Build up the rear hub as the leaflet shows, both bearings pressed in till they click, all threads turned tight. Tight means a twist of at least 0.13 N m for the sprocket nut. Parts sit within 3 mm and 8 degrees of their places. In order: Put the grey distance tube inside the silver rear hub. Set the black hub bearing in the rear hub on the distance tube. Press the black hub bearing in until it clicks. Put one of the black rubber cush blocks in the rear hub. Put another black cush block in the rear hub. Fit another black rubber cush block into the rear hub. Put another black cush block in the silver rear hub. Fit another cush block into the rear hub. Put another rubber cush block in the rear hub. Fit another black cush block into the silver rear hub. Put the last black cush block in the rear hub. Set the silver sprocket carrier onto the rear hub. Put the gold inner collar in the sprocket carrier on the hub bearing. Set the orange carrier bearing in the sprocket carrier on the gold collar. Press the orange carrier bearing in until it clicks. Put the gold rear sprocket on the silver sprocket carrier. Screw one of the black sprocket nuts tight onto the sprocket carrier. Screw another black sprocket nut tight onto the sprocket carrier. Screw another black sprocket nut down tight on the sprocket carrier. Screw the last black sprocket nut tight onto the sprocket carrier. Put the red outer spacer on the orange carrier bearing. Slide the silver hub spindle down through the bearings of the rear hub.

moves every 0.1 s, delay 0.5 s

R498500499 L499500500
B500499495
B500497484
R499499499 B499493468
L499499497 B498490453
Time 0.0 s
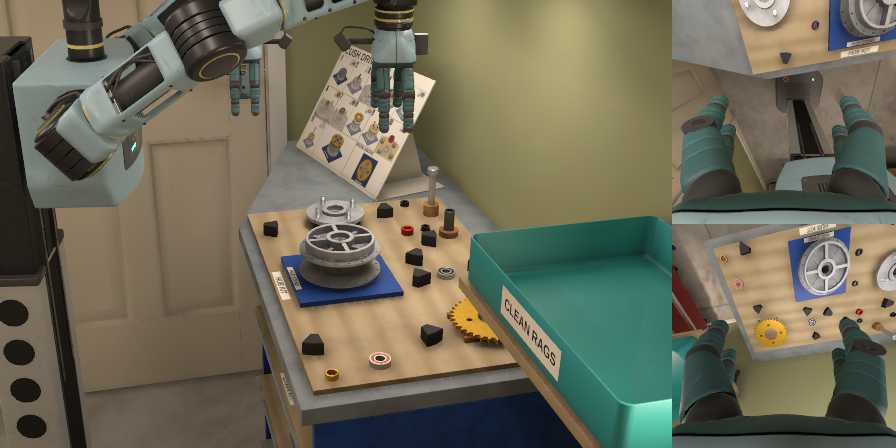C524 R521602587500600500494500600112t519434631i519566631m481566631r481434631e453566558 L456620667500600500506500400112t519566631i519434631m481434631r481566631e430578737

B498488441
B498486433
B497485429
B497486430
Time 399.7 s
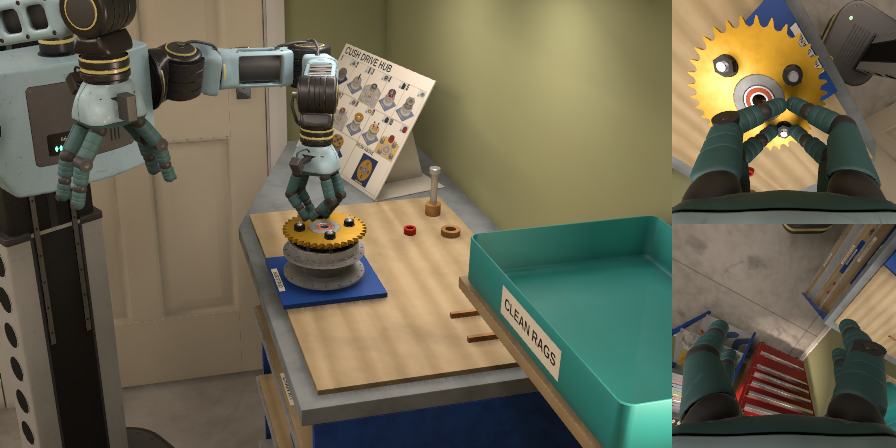C524 R430601512500600500572500569112t519434631i519566631m481566631r481434631e363566546 L490661623497600493409500542005t519513629i519491627m481485631r481514631e486612702

L498501501500507500500t500488493i500518488m500534478r500465478
L497501502500517500500t500494497i500510494m500527485r500473485
L496501502500519500500t500500501i500501500m500518492r500481492
L497501502t500506503i500492504m500509497r500491497
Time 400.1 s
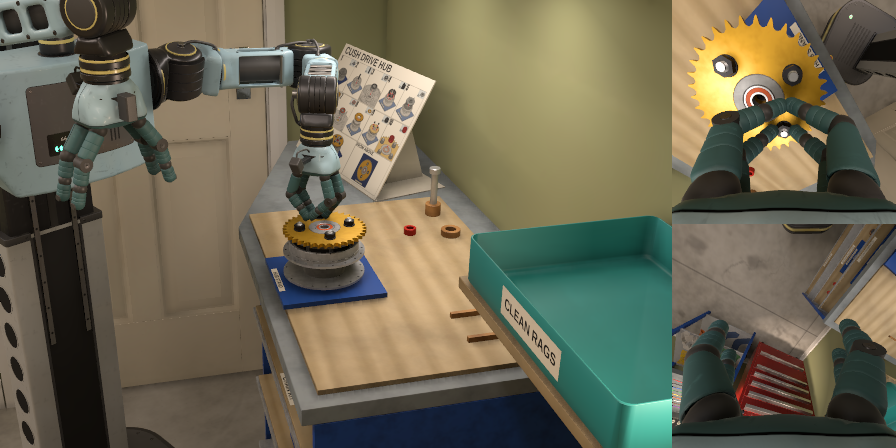C524 R430602512500600500572500569112t519434631i519566631m481566631r481434631e363566546 L490661623497600494410500543000t519507626i519498623m481487630r481513630e486612702

Lt500509504i500487506m500504499r500496499
Lt500506502i500491504m500506498r500494498
Lt500490495i500513493m500525488r500475488
Lt500476486i500532477m500539474r500461473
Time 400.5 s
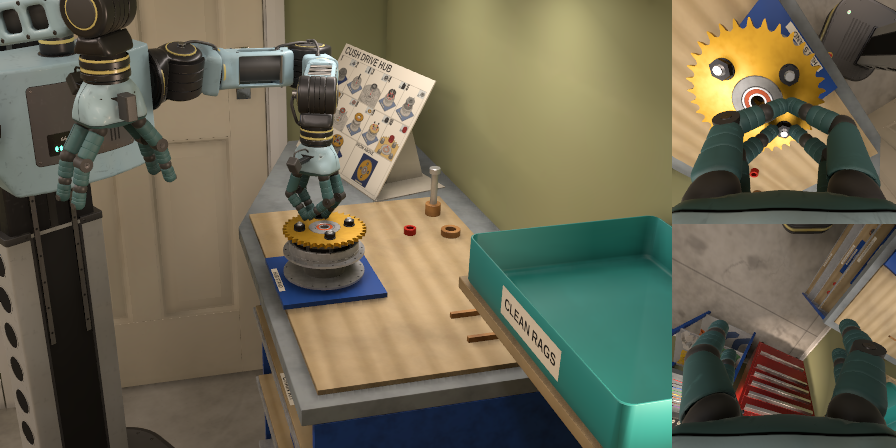C524 R430601512500600500572500569112t519434631i519566631m481566631r481434631e363566546 L490661623496600494415500552000t519508627i519497624m481486630r481514631e486612702

Lt500473483i500536471m500543466r500456466
Lt500482488i500526479m500542468r500458468
Lt500488493i500518488m500535477r500464477
Lt500494497i500510494m500528485r500472484
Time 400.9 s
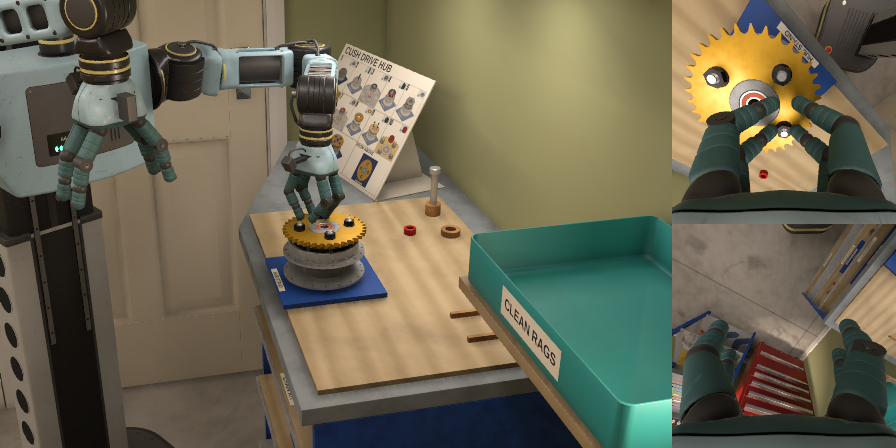C524 R430602512500600500572500569112t519434631i519566631m481566631r481434631e363566546 L489661623496600494418500557000t519509627i519494625m481486631r481514631e486612702

Lt500499500i500502499m500519491r500480491
Lt500506503i500493503m500510496r500490496
Lt500509504i500487505m500504499r500496499
hold
Lt500493497i500509496m500521490r500479490
Lt500478488i500530481m500537477r500463477
Lt500472482i500537471m500544466r500456466
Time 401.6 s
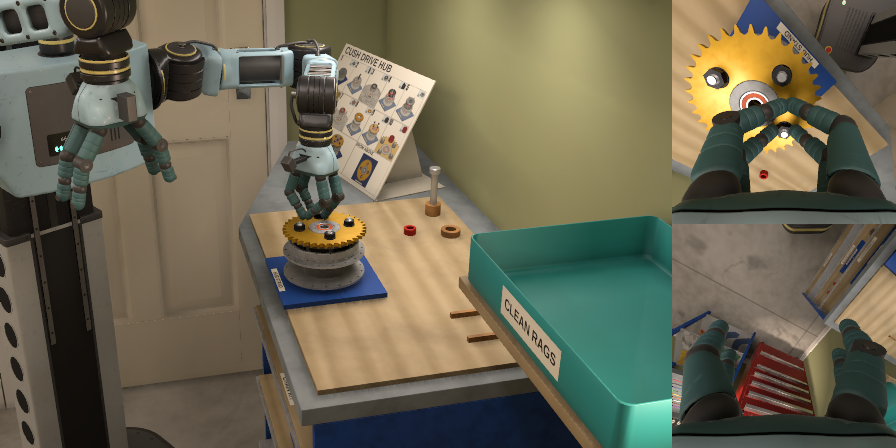C524 R430601512500600500572500569112t519434631i519566631m481566631r481434631e363566546 L489661623496600494418500557000t519509627i519496624m481485631r481514631e486612702

Lt500480487i500527478m500543467r500457467
Lt500486492i500519486m500537475r500463475
Lt500492496i500512493m500530483r500470483
Lt500498499i500504498m500522489r500478489
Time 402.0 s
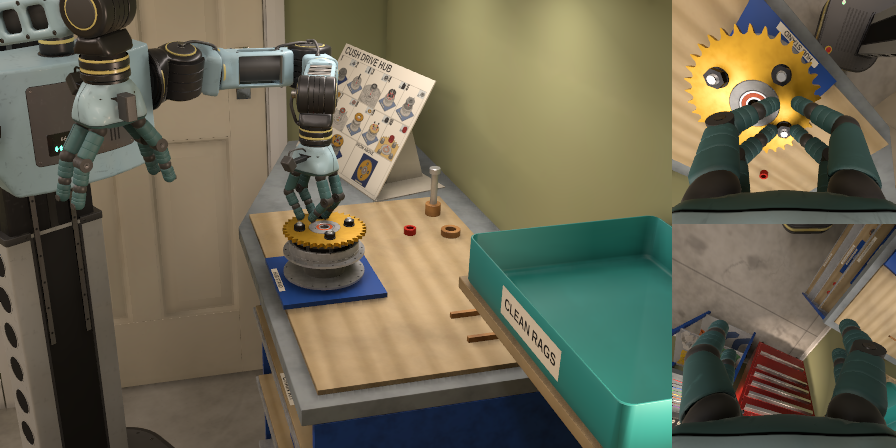C524 R430602512500600500572500569112t519434631i519566631m481566631r481434631e363566546 L489661623496600494418500558000t519508627i519496624m481486630r481514631e486612702

Lt500504502i500495503m500513495r500487495
Lt500509504i500486506m500504499r500496499
hold
Lt500499500i500499500m500512495r500488495
Lt500483492i500522487m500530484r500470484
Lt500472483i500537472m500543469r500458469
Lt500476485i500533475m500543467r500457467
